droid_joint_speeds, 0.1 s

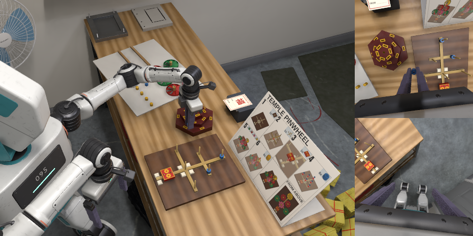R joints 122 7 -88 86 -59 97 -98, 372 32 236, 0 0 -100, 0 -100 0, 128. L joints 77 79 -56 86 86 -112 54, 407 532 125, -1 0 -100, 74 -67 0, 16. Torso joints 258. Base. Camera 782 -337 1160, -31 62 -73, 90 44 0

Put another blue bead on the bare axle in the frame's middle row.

[0.00, 0.00, 0.00, 0.01, 0.00, -0.01, 0.01, 0.00, 0.07, -0.60, -0.01, -0.35, -0.24, -0.04, 0.18, 1.00, 0.003, 0.000, 0.000, 0.00]
